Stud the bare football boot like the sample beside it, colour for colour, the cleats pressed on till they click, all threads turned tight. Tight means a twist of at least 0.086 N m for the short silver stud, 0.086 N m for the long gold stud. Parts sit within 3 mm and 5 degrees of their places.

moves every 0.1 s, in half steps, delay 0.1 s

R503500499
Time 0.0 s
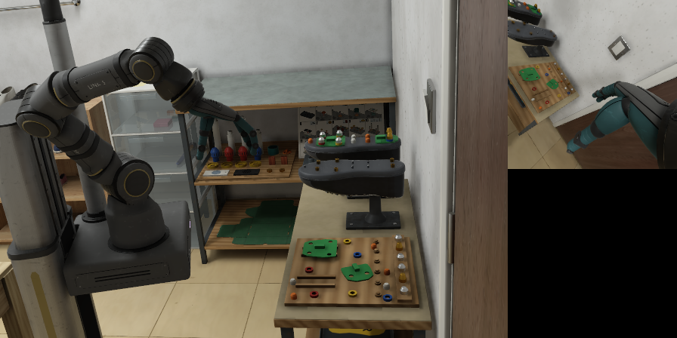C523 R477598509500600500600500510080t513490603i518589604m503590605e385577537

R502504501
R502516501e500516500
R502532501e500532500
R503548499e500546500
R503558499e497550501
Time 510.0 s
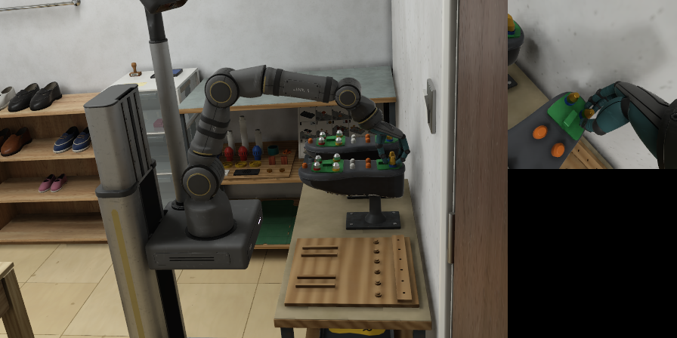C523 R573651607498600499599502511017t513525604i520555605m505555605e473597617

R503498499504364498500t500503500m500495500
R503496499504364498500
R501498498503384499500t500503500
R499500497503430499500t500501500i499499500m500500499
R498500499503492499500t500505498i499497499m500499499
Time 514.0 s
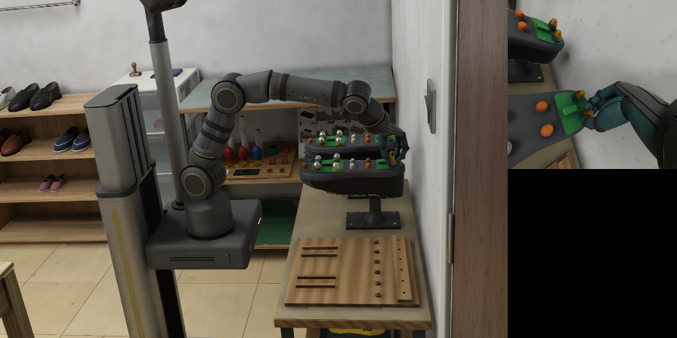C523 R573651608499600499598501519012t512528605i520552606m505553605e471597619

R501500498499626497500i499494498
R501498498498630499500
R502498497498634499500
R502498497498636499500e571536556
R502498497497632498500t501505498m500498499
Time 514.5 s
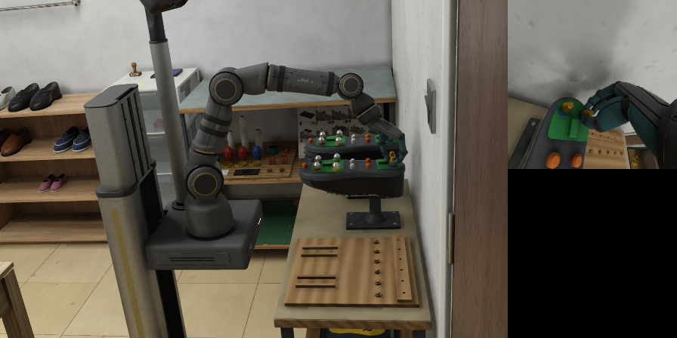C523 R573651608499600501569502428011t513528604i520552605m505552605e477599630

R501498498496596499500t500503500i500498500m500500499
R501500498498552499500t500501500i500501501m500502501
Rt501500500i500503500m500503501
Rt501499500i500504500m500504501
Rt501498499
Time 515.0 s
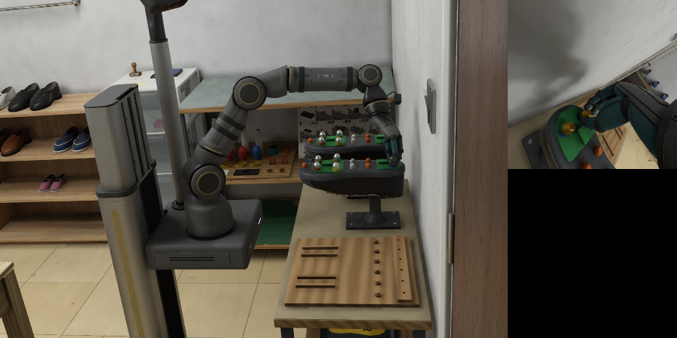C523 R573651608500600500522500403014t512526605i520553606m505553605e486605635

Rm500501500
Ri500501500m500499500
Rm500499500
hold
R500500500500482500500
R500500500500440500500
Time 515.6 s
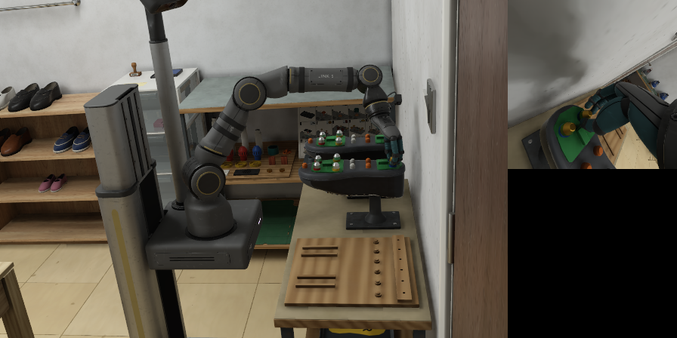C523 R573651608500600500523500403017t513525604i520555605m505554605e485605635

R498500499500400500500
R498500499500376500500
R497500501500368500500t500500501
R498500499500368500500
R499500497500370500500t499499501e479492441
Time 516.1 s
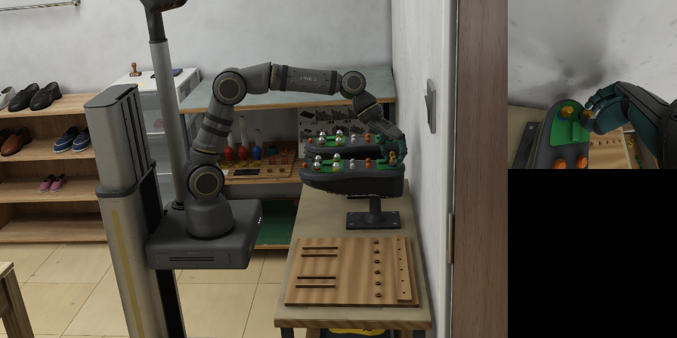C523 R573651608499600500586501450017t513525604i520555605m505554605e471596625

R502498497501370498500
R502496497504368498500
R503496499504366498500
R503496499504364498500t500504500i500496500m500497500
R501496498504364498500t500505500i500495500m500496500
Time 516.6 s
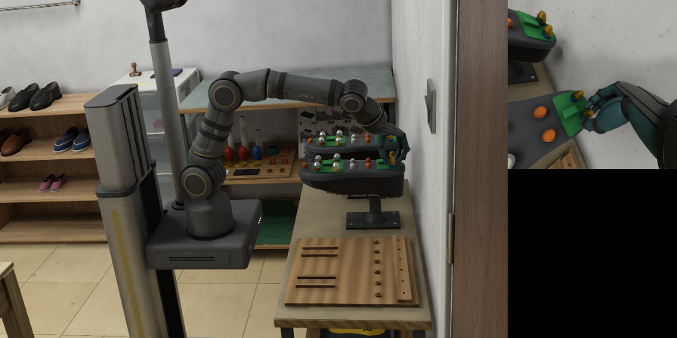C523 R573651608499600499589502546017t513525605i520555605m505554605e478601612

R499498497504378501500t500505500i500494500
R499500497504422501500t500500499i500494500m500496501
R499502497502478501500m500501500
R500502500500546500500t499506498i499498499m500499499
R498502499500596500500t500512497i499497498m500498498
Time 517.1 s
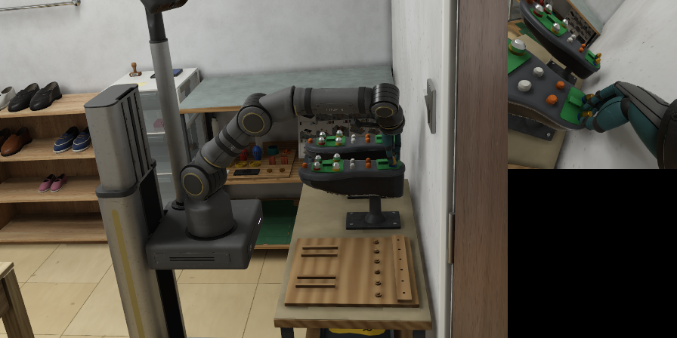C523 R573651608500600500546500589012t514525604i521550606m505551605e488609605

R498500499500624500500t500510498i499498499
R498500499500630500500
R500502500500630500500i499496499m500496499
R500502500501628498500t502508498i499495498
R501502498498626499500m500495498e477488557
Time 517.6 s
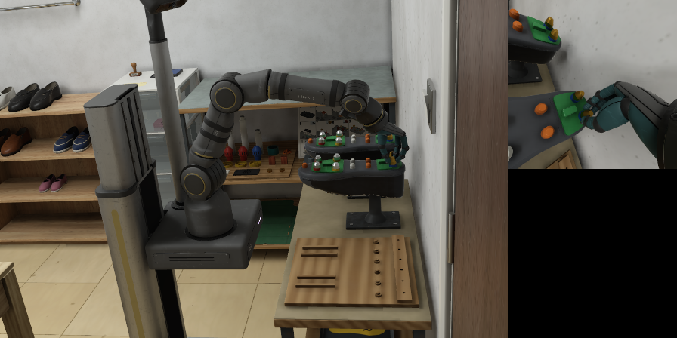C523 R573651608499600500599501515010t512529604i521551606m505552605e471596619

R501500498498626499500i498494498
R503500499498630499500
R501500498498634499500
R502500497497636501500
R501500498496628499500t501505499i499495499m500496499e588554552
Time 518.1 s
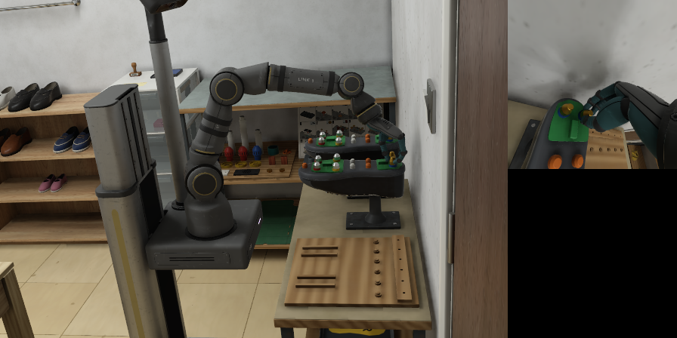C523 R573651608500600502567502425010t513529604i520551606m505552605e477599629

R499500497494588501500t500502500i500499500m500499500
R498502499497536501500t500501499i500502500m500502500
R498502499499468502500t500500499i500503500m500503500
R498502499499414502500t500499499i500503500m500504500
R498502499499380502500t500498500i500503500m500504501
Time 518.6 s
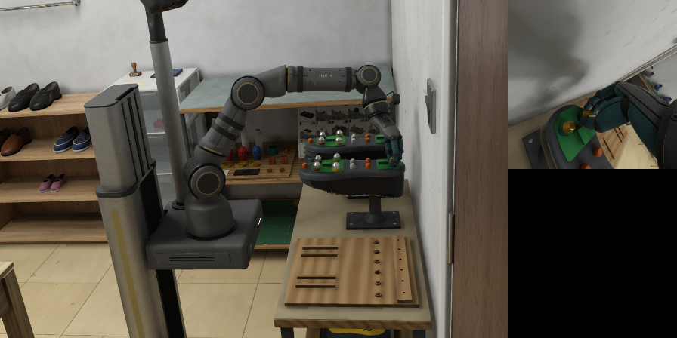C523 R573651608500600500538500407013t513527604i520553606m505553605e480601632

R498500499500368500500i500503500m500503500
R498500499500368500500t499497500i500502500m500501500
R499500497500370500500m500499500e471490445
R501500496501372498500t498496501i500501500m500499500
R502496497501372498500t499499500
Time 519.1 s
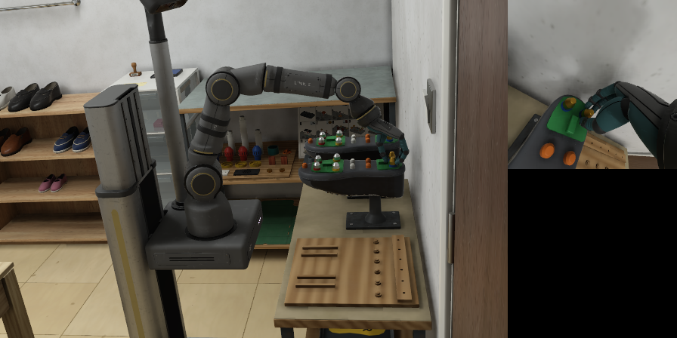C523 R572652608498600500598502480018t513525604i520556606m505556605e470596621

R504496498502368497500
R504496501502366497500t500502500i500496499
R503496499504364498500t500504500i500493499
R501498498503366499500
R499500497503402499500t500504500i500495500
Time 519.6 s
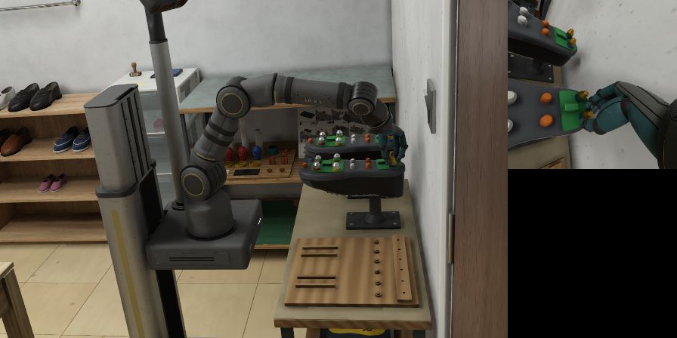C523 R573651608500600499569501573015t513526604i520552605m505555605e484606607

Rt500499500i500496500
R500500500502520501500t500501500i499500500
R501502498502578501500t500505498i499498499m500498499
R499500497500616500500t500509498m500497499
R498500499500630500500i499497499m500496499
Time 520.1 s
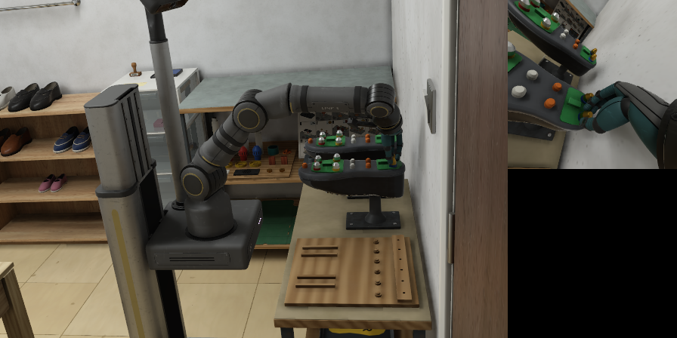C523 R573651608499600500567500575013t513526604i520550605m505554605e481603609

R498500499498630499500i499496498
R500500500498628499500t502506498i499494498
R501502498498628499500
R501500498501628498500m500497499e493494555
R501500498499628497500
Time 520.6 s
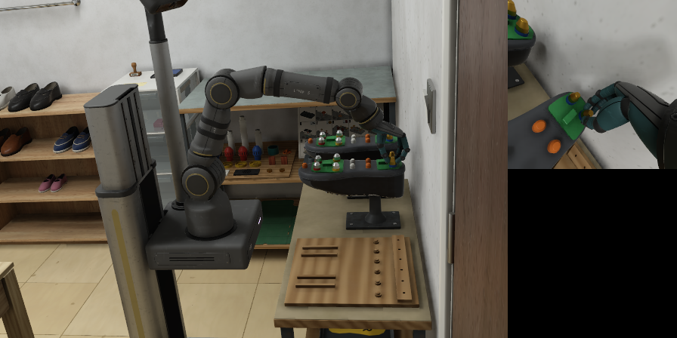C523 R573651608499600500599501484010t512529604i521551605m505553605e470596622

R501500498498630499500
R502500497497634501500
R502500497497636501500
R501500498496606499500t500503500i499497500m500499500
R498500499497560501500t500501500i500501500m500501500
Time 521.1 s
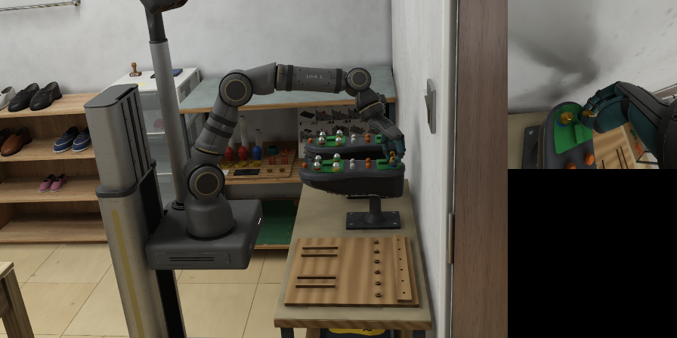C523 R573651608500600501539501408009t513528604i520550605m505551604e483603633

R498502499499494502500t500500499i500503500m500503500
R499502497499434502500t500499499i500503499m500503500
R498502496499390502500i500503500m500503501
R498500499500370500500m500501500
R498500499500366500500
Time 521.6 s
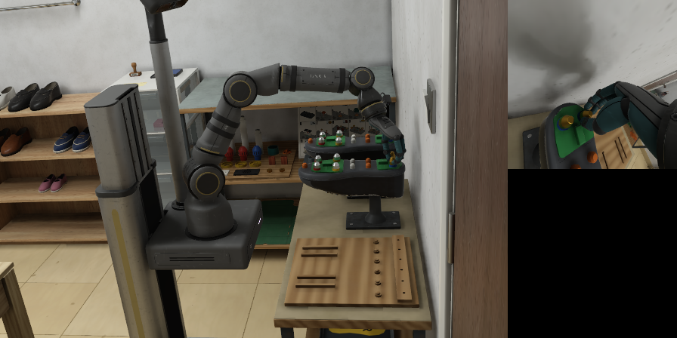C523 R573651608499600500563501423015t513526603i520553605m505555605e475598628

R500498500501368498500m500499500
R501498498501372498500e486496445
R501496498501372498500
R502496497501370498500
R503496499504366498500
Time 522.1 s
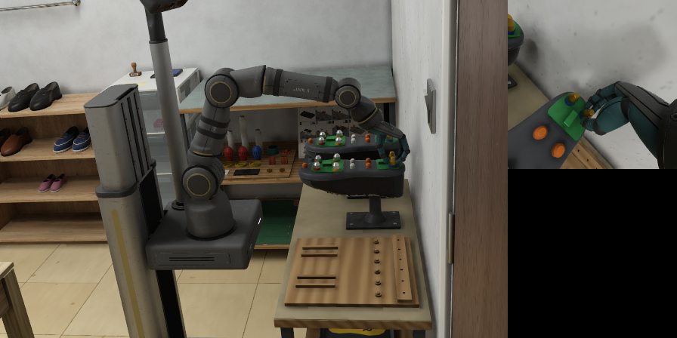C523 R572651608498600499599502511015t512527603i521554605m505555605e472597617

R503498499504366498500t500501501m500501500
R503498499504366498500
R501498498503386499500t500497501
R499500497503430499500t501501500i499498500m500498500
Rt501504498i499497499m500497499
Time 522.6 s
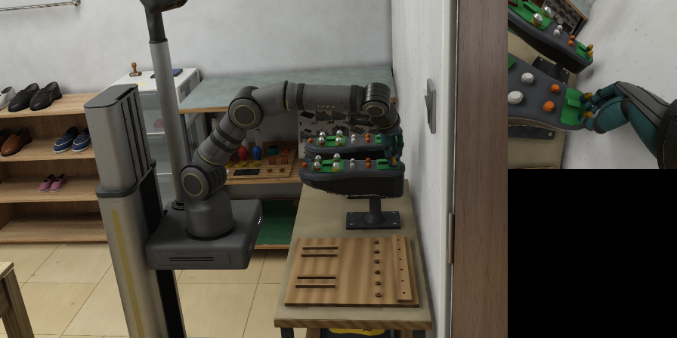C523 R573651608500600499547501588017t512525604i520554605m505555605e490611604

R498500499t501507498i499496499m500496499
Ri500496499m500497499
Rt500503500i500498500m500498500
R500500500500520500500
R502500501500564500500
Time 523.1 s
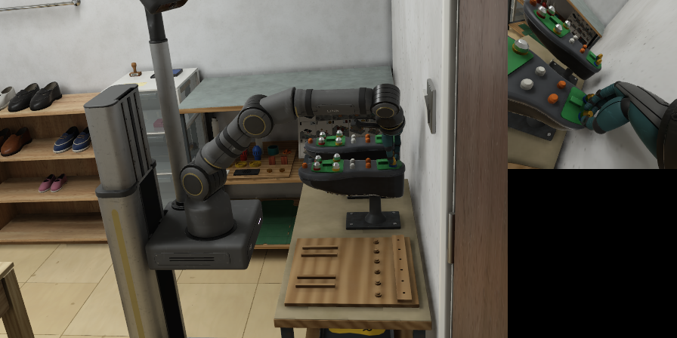C523 R573651608500600500542500591011t513528604i520551605m505552604e490611604

R502500501500604500500t500505499i500498500m500498500
R500502500500626500500
R500502500500632500500i499498500
R500502500500630500500t502505498i499498499
R500502500498628499500t502505499i499497499m500498499
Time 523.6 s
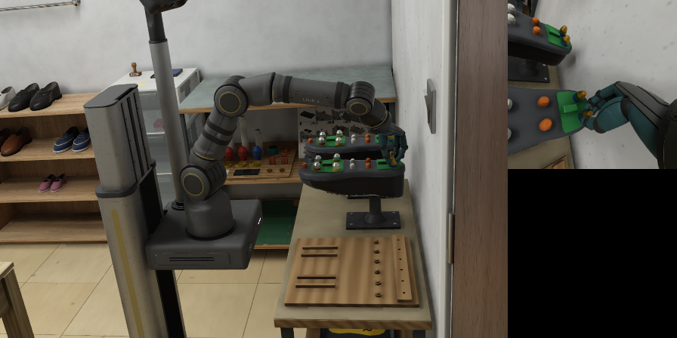C523 R573651608499600500595501531010t512528604i520551605m505552605e473597616

R500502500498628499500e481488562
R500500500498628499500t502504499
R503500499498630499500
R502500497497634501500
R502500497496636499500
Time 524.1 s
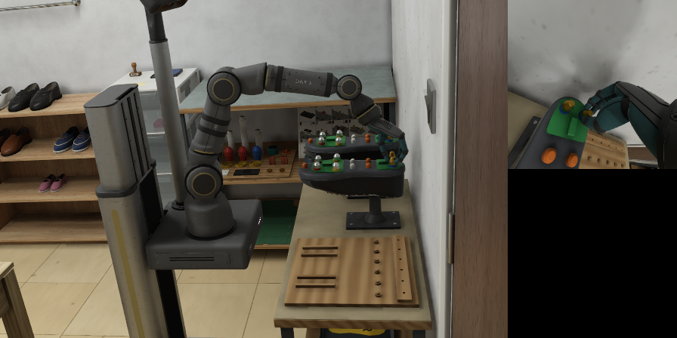C523 R573651608499600502578502438010t513529604i520551605m506553605e475598628

R501500498496622499500t501502499i500498499
R500502500496580499500t500501500i500501500m500501500
R498502499497526501500t501500500m500502500
R498502499499464502500t500499500i500503501m500503501
R499502497499420502500t500498500i500503500m500503500
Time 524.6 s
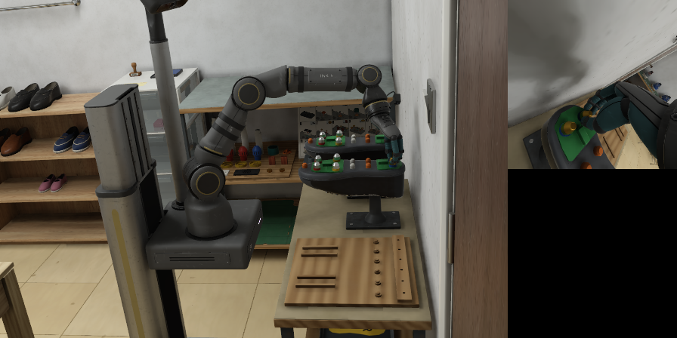C523 R573651608500600500527500404011t512528604i520551605m506553604e483603633

R498500499500396500500t500498500i500503500m500504500
R498500499500390500500t500498500m500502500
R498498499500388500500
R499500497500388500500
R502498497501388498500i500501500
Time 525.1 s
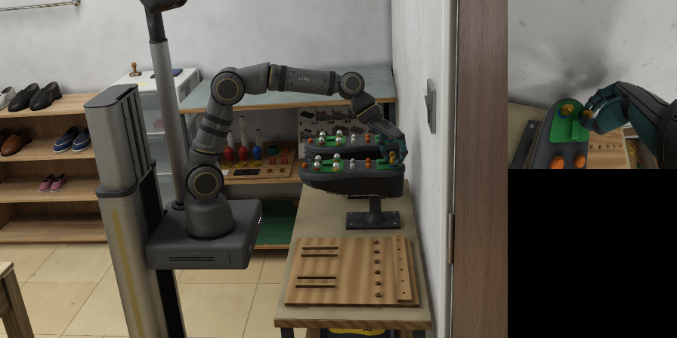C523 R573651608499600500588501452017t513526604i520555605m506556605e471596625

R502498497501388498500
R504496498501386498500i500501500
R503496499501386498500t500499500
R503498499503386499500t500498500
R501500498503392499500
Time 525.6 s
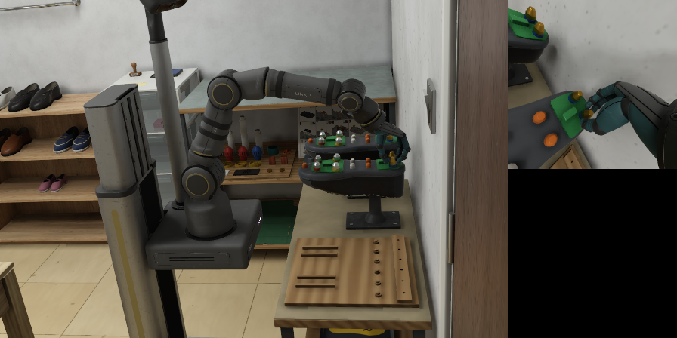C523 R573651608499600499594501535019t513525604i520556605m506556605e476599615

R501504498503414499500
R501506498503440499500
R500504500503468499500
hold
R498500499500498500500
